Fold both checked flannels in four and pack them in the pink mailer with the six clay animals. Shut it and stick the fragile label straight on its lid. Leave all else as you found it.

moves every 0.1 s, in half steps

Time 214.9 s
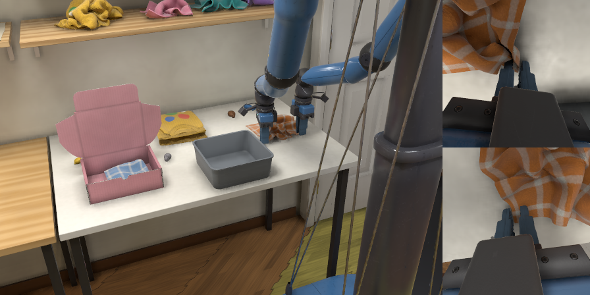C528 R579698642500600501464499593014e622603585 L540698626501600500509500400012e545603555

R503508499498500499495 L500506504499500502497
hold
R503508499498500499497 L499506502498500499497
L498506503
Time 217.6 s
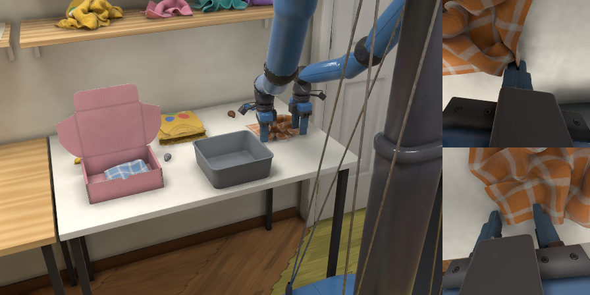C528 R577697645500600500464500593050e619600589 L540698628501600500509500400002e544601558

hold
R500502500
R500504500
R499504502
R499504502
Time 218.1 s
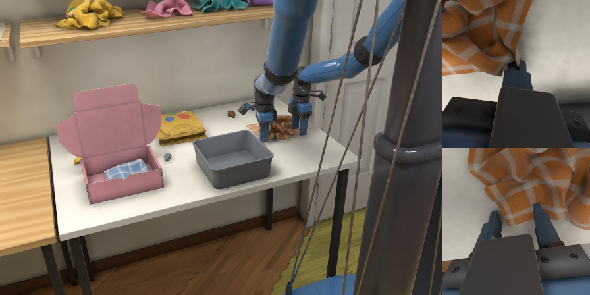C528 R577698645500600500464500593050e619599590 L540698628501600500509500400002e544601558

R500504500
R500506500
R500506500500500500496
hold
R501504498498500499492
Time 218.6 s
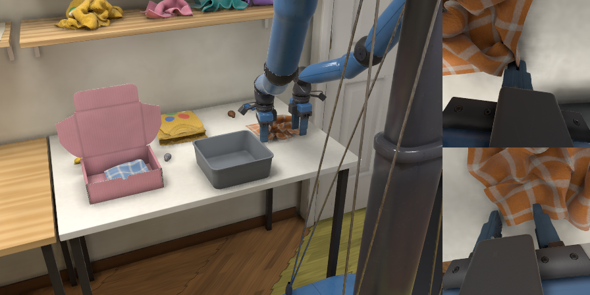C528 R577698646500600501464499593049e619600590 L540698628501600500509500400002e544601558

hold
R501506498
hold
hold
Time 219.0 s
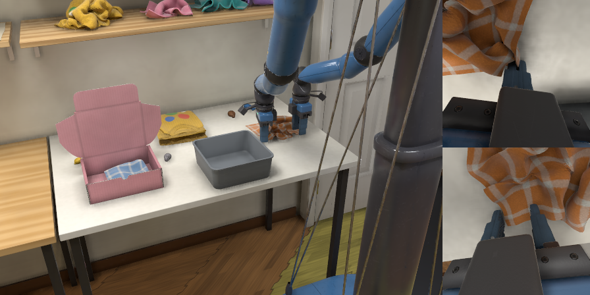C528 R577698646500600501464499593042e619599590 L540698628501600500509500400002e544601558

hold
hold
hold
R501506498498500499496
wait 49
